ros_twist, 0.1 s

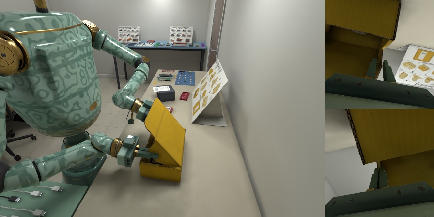R 474 -189 968, 100 1 -8, -1 100 -1, 2. L 470 27 974, 91 1 -42, 0 100 1, 18. Base. Camera 577 -614 1416, -15 85 -51, 99 17 -1

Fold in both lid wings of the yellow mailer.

right_twist: {linear: {x: 0.000, y: 0.000, z: 0.000}, angular: {x: 0.00, y: 0.00, z: 0.00}}
right_gripper: {position: 0.000}
left_twist: {linear: {x: -0.115, y: 0.119, z: 0.053}, angular: {x: 0.00, y: 0.00, z: 0.00}}
left_gripper: {position: 0.018}
cmd_vel: {linear: {x: 0.000, y: 0.000}, angular: {z: 0.00}}
